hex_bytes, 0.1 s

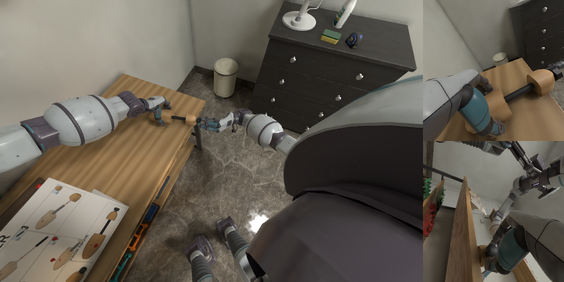R -52 725 486, -98 -1 19, -16 -53 -83, 29, tips 22 24 153, 22 93 154, 8 54 93. L -253 725 525, 13 99 -3, -18 0 -98, 75, tips 22 -11 153, 30 -105 155, 6 -107 155. Base. Camera 749, 0 89 46, 100 0 0

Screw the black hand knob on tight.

80280780580780152BC188008008008008008008008008008008008008008008007E4800800800800800800800800800800800800
